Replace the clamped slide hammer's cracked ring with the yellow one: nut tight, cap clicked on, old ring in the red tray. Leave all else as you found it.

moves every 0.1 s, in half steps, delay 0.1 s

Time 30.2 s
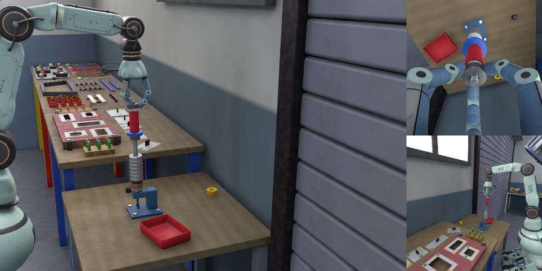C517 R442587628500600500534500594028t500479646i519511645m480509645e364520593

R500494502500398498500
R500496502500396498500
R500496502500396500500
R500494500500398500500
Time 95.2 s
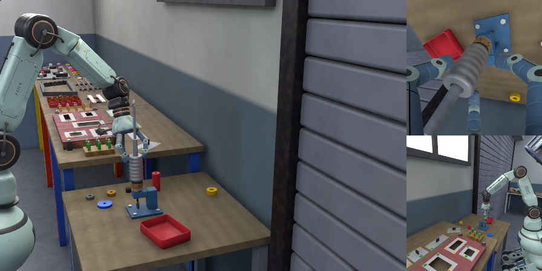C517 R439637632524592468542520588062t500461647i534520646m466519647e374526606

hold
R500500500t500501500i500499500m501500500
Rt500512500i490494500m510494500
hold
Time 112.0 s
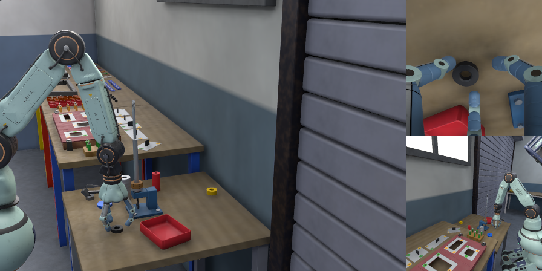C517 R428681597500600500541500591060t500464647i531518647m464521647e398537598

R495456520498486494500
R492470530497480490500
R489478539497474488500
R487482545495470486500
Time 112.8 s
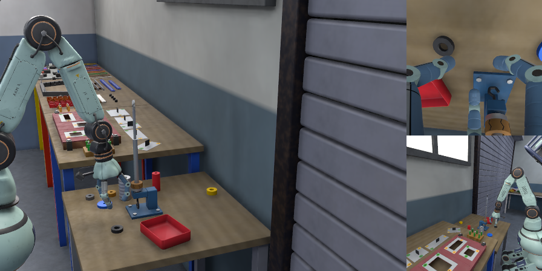C517 R424667611517599497510501599058t500463646i532518647m468519647e380527600

R487482549491470485500
R487484547491470485500
R487484545489470485500
R491482546489470485500
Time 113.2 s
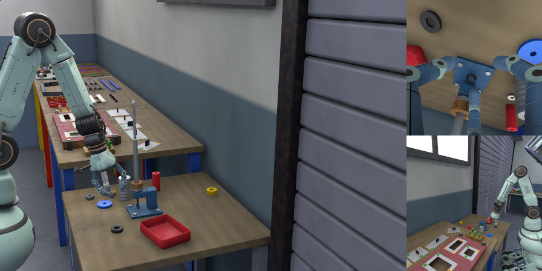C517 R422663621529596495487509599058t500463646i532518647m468519647e374525602

R500484538491474487500
R514490527491482489500
R539498515494488494500
R558502504498492496500
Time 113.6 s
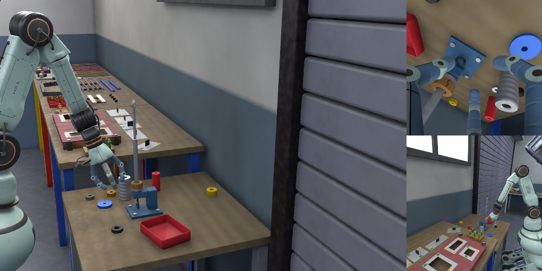C517 R422660630539592494470519594058t500463646i532518647m468519647e372525605

R563504494
R557502492
R543500493
R526500496t500505500i496498500m505497500
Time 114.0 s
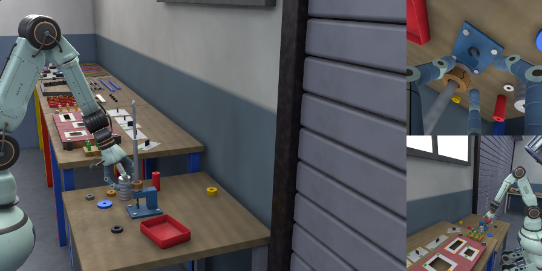C517 R435660629540591495467520592058t500463646i532518647m468519647e377527606

R510498499500502500500
R502498500500504500500t500505500i496497500m505497500
Rt500505500i496497500m504497500
Rt500501500i499500500m502499499
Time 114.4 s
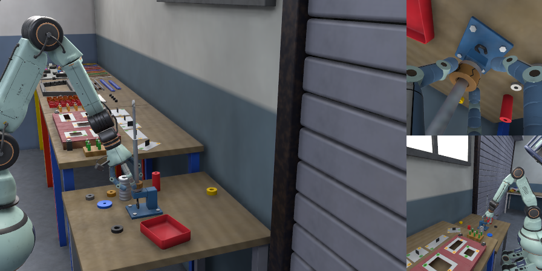C517 R438660629540591494468520593049t500468646i529517647m472517647e379528606

Rt500503499i496498499m506496498
Rt500504498i494497498m508495497
hold
R500500500t500505499i495497499m507494498
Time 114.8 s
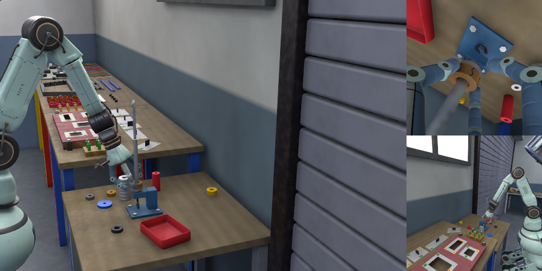C517 R438660629540591494469520593044t500470646i524514646m474516647e379528606

R500496500
R500482500
R500462500m505493498
R500434500
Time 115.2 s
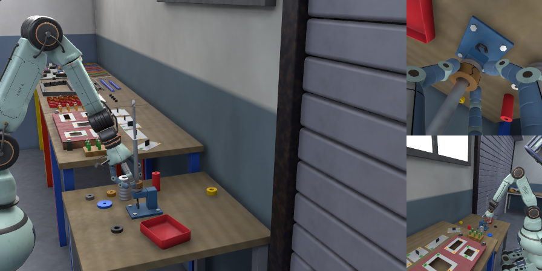C517 R438659629540591494469520593039t500470646i520511645m476517647e378527606

R500412500
R500398500
R500394500
R500390500
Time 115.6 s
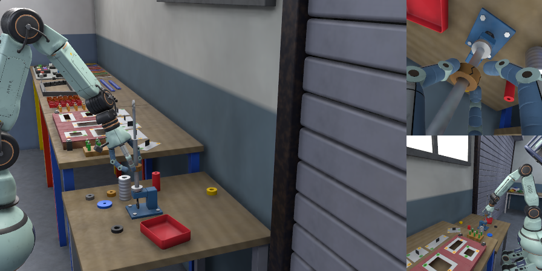C517 R438641629540591494469520593039t500470646i520511645m476517647e366521596

R500392500m504492498
R502390500
R502390500
R502392500
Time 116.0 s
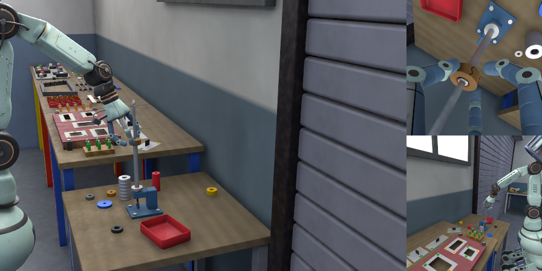C517 R438617629540591494469519593039t500470646i519511645m475516647e353518587

R502394500
R502392500
R500392500
R500402500
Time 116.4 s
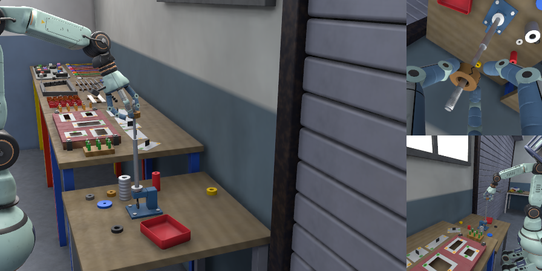C517 R438593629540591494469519593039t500469647i519511645m475516647e346517581

R504418498500502500500m503492498
R509446491502506500500
R513482477504510502500
R523518459508518504500
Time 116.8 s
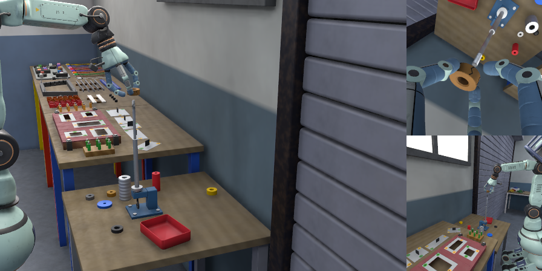C517 R439575628540592494471519594039t500469647i519511645m475515647e344517580

R529546446510526507500
R534562438509532509500
R536568436511534509500
R536574438511534509500
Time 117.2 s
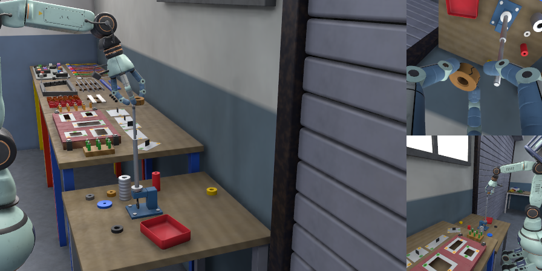C517 R444583617534594494487511599040t500469647i519511645m474515647e345517585

R536574444509534509500
R535576448507534508500
R533580452508534506500
R533584456508536506500
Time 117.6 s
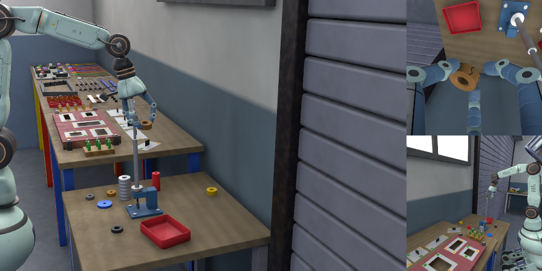C517 R452599605525597494512503599040t500469647i519511645m474515647e354518590

R533584460505536508500
R532586466505534508500
R532588470505534508500
R530592474505534508500
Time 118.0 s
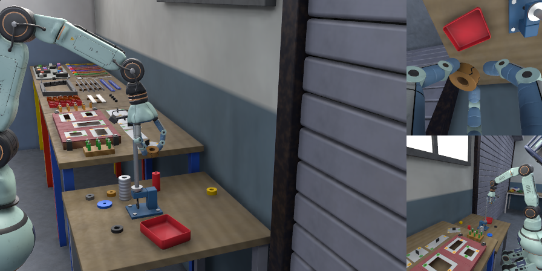C517 R459618596518598494538499593040t500469647i519511645m474515647e370521592

R531594478504534506500
R529594480504536506500
R529596482501536508500
R529596482501534508500
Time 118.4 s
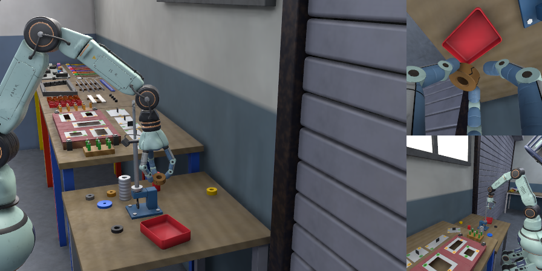C517 R466639591509599494561499579040t500469647i519511645m474515647e388529592

R527596482501532508500
R521590485502526504500
R515578491500518502500
R506556496
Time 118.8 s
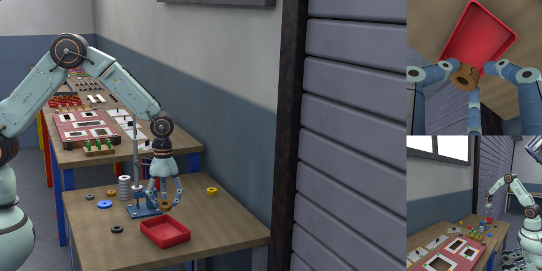C517 R471659587502600493578503563040t500469647i519511645m474515647e405541592

R502532500
R500512500500500500500
hold
hold
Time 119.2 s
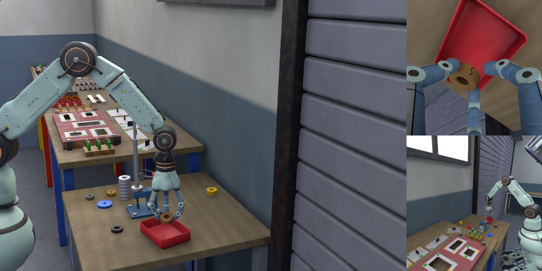C517 R472668586501600493580504559040t500469647i519511645m474515647e410545592

R498506500504500500500
R500514498506500500500
R500524496508500501500
R500534496510500501500
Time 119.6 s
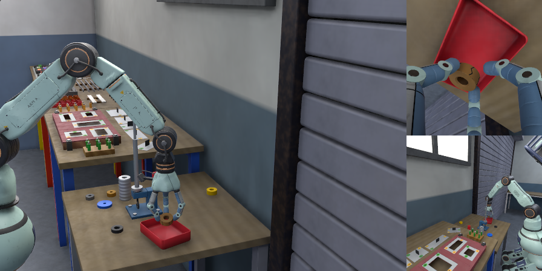C517 R472669586501600495580502559040t500469647i519511645m474515647e410546591

R500544496
R500544498
R498534502
R498524506
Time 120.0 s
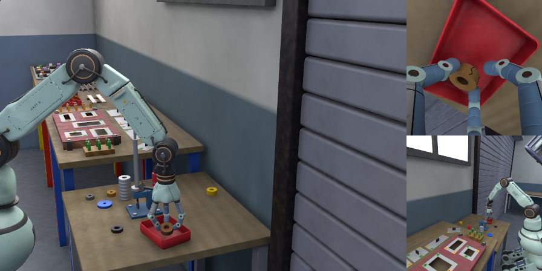C517 R472678586500600500580500560040t500469647i519511645m474515647e415551590

R499518508
R499514508m503495499
R498508506502498500500t500502500m501498500
R498504502502496500500t500499500i501501500m499500500
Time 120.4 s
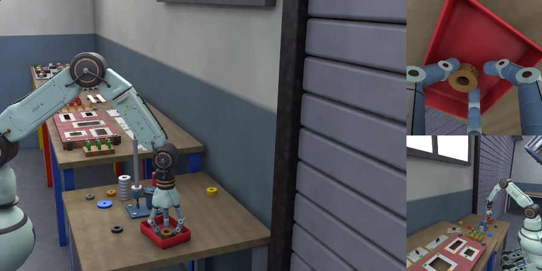C517 R472682587500600500580500560040t500469647i519511645m474515647e417553591

R500500500t500496500i503502500m498501500
Rt500495499i505503500m496502499
Rt500493500i510505501m494503499
Rt500497500i509505502m496502500
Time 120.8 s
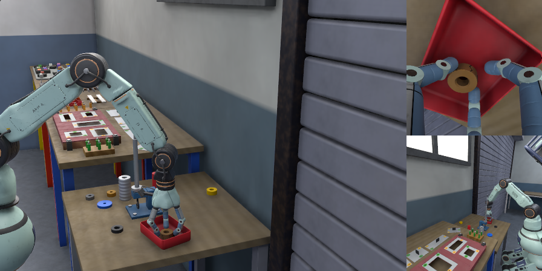C517 R472682587500600500579500561046t500466647i522513645m472516647e417553591

R500498500
R500488500i504502501
R500470500
R500444500
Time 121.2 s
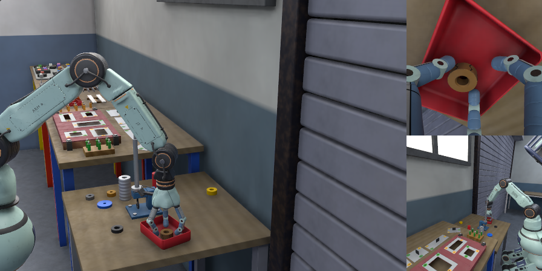C517 R472681588500600500579500561057t500463647i530517647m468518647e416553591

R502422502500502500500t500498500i503502500m499501500
R505420516498508498500
R510432533498516494500
R517444549501524492500
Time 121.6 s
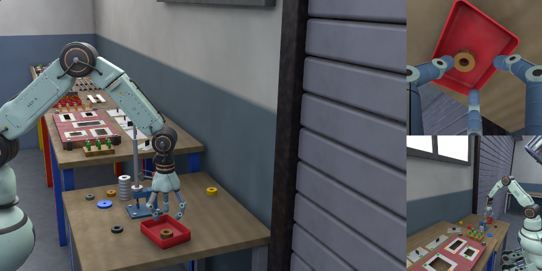C517 R472667589501600500581499559061t500461647i533519647m467519647e409545591

R522450562501530490500
R522454566501534490500
R522454566501534488500
R522454568503534488500
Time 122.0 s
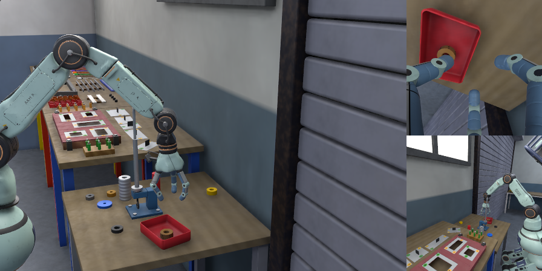C517 R477655601508600499591493540062t500461647i534520647m467519647e403540596

R522454568503534488500
R524454568505536486500
R524454568505534486500
R522452570507534486500
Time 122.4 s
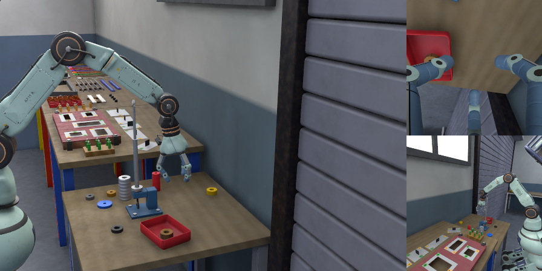C517 R482645616517598497597483515062t500461647i534520647m467519647e399538601

R522456568507534488500
R524460566507534488500
R524466564507534486500
R524476562509534485500
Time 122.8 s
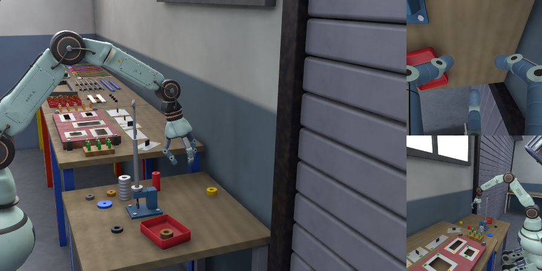C517 R487635630525597496596474489062t500461647i534520647m467519647e398539605

R522486558509532487500
R525496556511532487500
R525506554511532487500
R525518550511532487500
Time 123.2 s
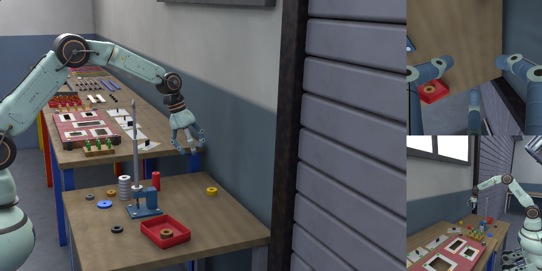C517 R493631643534594495587467463062t500461647i534520647m467519647e399542611

R525526548511532485500
R527536544513530485500
R528546540515530485500
R528558538515532485500
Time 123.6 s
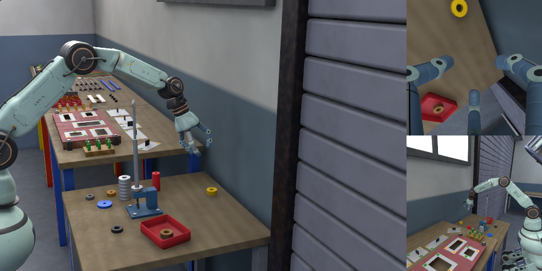C517 R499637654542590494572462441062t500461647i534520647m467519647e403548617

R528564538515530485500
R528570536515530485500
R528570534515530485500
R528570532517528485500
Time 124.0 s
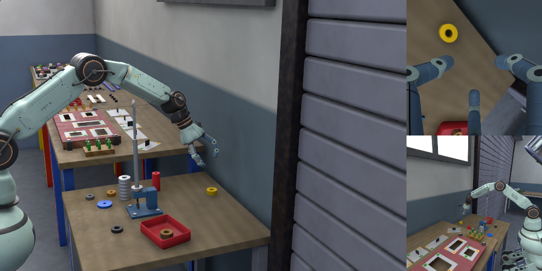C517 R505650662550586492551463422062t500461647i534520647m467519647e408559624

R526572532517526485500
R520572525515522489500
R515572519511516491500
R507554508
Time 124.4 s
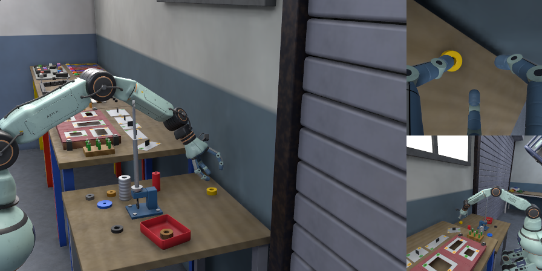C517 R511666669556582492531469410062t500461647i534520647m467519647e413573630

R502536502502502498500
R500518500
hold
hold
